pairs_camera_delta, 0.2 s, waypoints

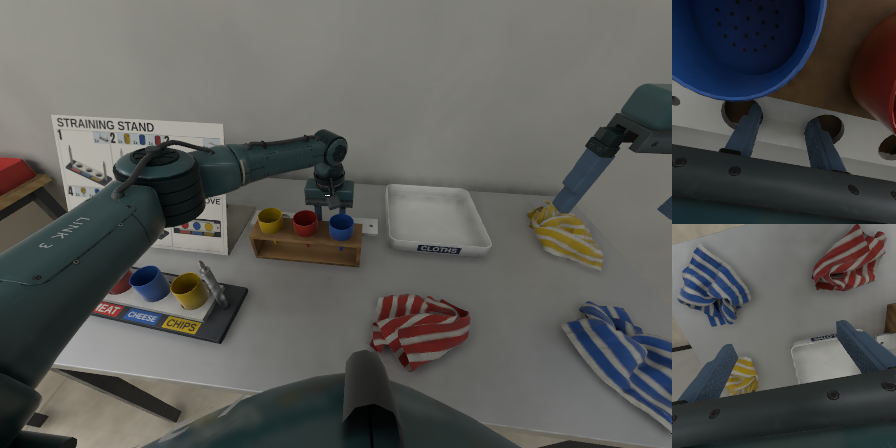R 333 -24 295, 0 73 68, -100 -7 7, 110. L -14 -3 658, 1 73 68, -99 -7 9, 46. Base. Head 6 43. Camera 479, 0 -73 -68

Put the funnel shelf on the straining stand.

L: position x=+0 y=+0 z=+0 grip=-8 | base forward=+0 left=+0 turn_left=+0.0
